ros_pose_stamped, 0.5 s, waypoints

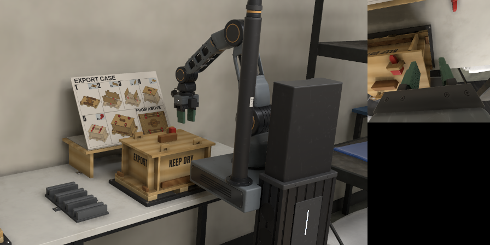R 427 49 226, -6 -1 -100, 14 -99 0, 44. Base. Camera -1184 1188 748, 79 -55 -26, -56 -83 5
pose: {position: {x: 0.4273, y: 0.0493, z: 0.2258}, orientation: {x: 0.997, y: 0.069, z: -0.030, w: 0.002}}
gripper: {position: 0.0440}
base: {forward: 0.0000, left: 0.0000, turn_left: 0.000}

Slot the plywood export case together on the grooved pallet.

pose: {position: {x: 0.5247, y: -0.0318, z: 0.1215}, orientation: {x: 0.991, y: 0.111, z: -0.073, w: 0.011}}
base: {forward: 0.0001, left: 0.0000, turn_left: 0.000}
